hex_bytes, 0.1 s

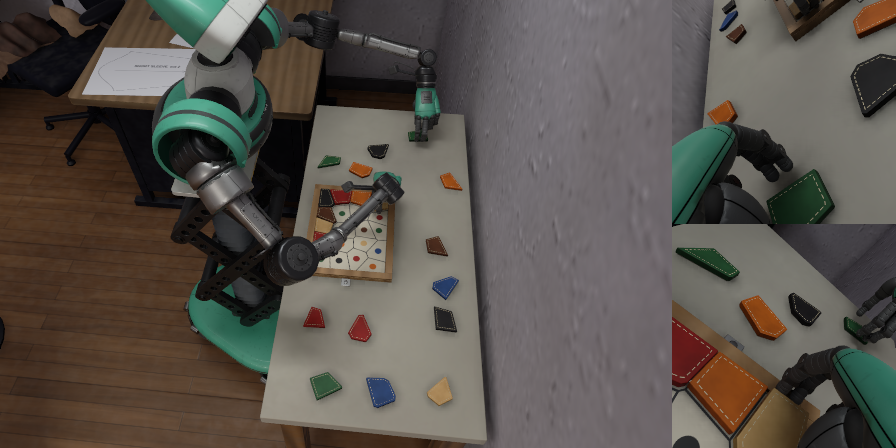R 125 1166 979, 1 100 8, 7 -8 99, 59, tips 15 11 124, 24 85 125, 6 85 125, -10 42 58, -22 41 52. L 265 1167 1272, 0 100 0, -2 0 100, 62, tips 15 -8 125, 24 -85 125, 6 -84 126, -10 -40 66, -21 -39 60. Base. Camera 1196, 0 79 61, 100 0 0

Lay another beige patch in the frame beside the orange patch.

8008008008008008006368007D980080081A80080081A8018008008008008008007FD803829800800800721800800800800800800800800800800800800800800800800800800
